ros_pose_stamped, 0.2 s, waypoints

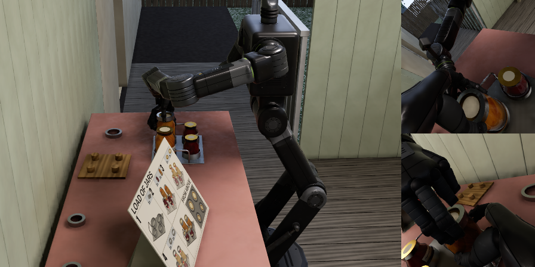R 387 -80 77, -33 85 -41, 93 36 0, 70, tips 15 10 125, 23 97 125, 6 95 125, -11 42 56, -22 41 51. L 382 -68 130, 1 1 -100, 33 94 1, 68, tips 21 -1 124, 25 -83 126, 7 -86 126, -10 -43 56, -22 -42 51. Base. Camera 354 1930 1026, -5 -90 -44, -100 5 1
right_pose: {position: {x: 0.3869, y: -0.0797, z: 0.0772}, orientation: {x: -0.473, y: -0.693, z: -0.306, w: 0.449}}
right_gripper: {position: 0.0703}
right_thumb: {thumb_x: 0.0149, thumb_y: 0.0103, thumb_z: 0.1246}
right_index: {index_x: 0.0233, index_y: 0.0966, index_z: 0.1250}
right_middle: {middle_x: 0.0059, middle_y: 0.0946, middle_z: 0.1250}
right_ring: {ring_x: -0.0105, ring_y: 0.0425, ring_z: 0.0560}
right_little: {little_x: -0.0219, little_y: 0.0415, little_z: 0.0510}
left_pose: {position: {x: 0.3820, y: -0.0676, z: 0.1297}, orientation: {x: 0.167, y: 0.986, z: 0.003, w: 0.003}}
left_gripper: {position: 0.0677}
left_thumb: {thumb_x: 0.0213, thumb_y: -0.0014, thumb_z: 0.1239}
left_index: {index_x: 0.0247, index_y: -0.0826, index_z: 0.1257}
left_middle: {middle_x: 0.0074, middle_y: -0.0857, middle_z: 0.1256}
left_ring: {ring_x: -0.0101, ring_y: -0.0432, ring_z: 0.0559}
left_little: {little_x: -0.0220, little_y: -0.0422, little_z: 0.0511}
base: {forward: 0.0000, left: 0.0000, turn_left: 0.000}

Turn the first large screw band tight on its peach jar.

right_pose: {position: {x: 0.3847, y: -0.0774, z: 0.0762}, orientation: {x: -0.471, y: -0.695, z: -0.304, w: 0.450}}
right_gripper: {position: 0.0553}
right_thumb: {thumb_x: 0.0162, thumb_y: 0.0373, thumb_z: 0.1206}
right_index: {index_x: 0.0231, index_y: 0.0800, index_z: 0.1266}
right_middle: {middle_x: 0.0059, middle_y: 0.0786, middle_z: 0.1240}
right_ring: {ring_x: -0.0108, ring_y: 0.0428, ring_z: 0.0556}
right_little: {little_x: -0.0212, little_y: 0.0406, little_z: 0.0516}
left_pose: {position: {x: 0.3818, y: -0.0701, z: 0.1283}, orientation: {x: 0.145, y: 0.989, z: -0.002, w: 0.000}}
left_gripper: {position: 0.0686}
left_thumb: {thumb_x: 0.0185, thumb_y: -0.0036, thumb_z: 0.1240}
left_index: {index_x: 0.0247, index_y: -0.0855, index_z: 0.1257}
left_middle: {middle_x: 0.0074, middle_y: -0.0889, middle_z: 0.1256}
left_ring: {ring_x: -0.0100, ring_y: -0.0427, ring_z: 0.0558}
left_little: {little_x: -0.0217, little_y: -0.0422, little_z: 0.0512}
base: {forward: 0.0000, left: -0.0001, turn_left: 0.000}
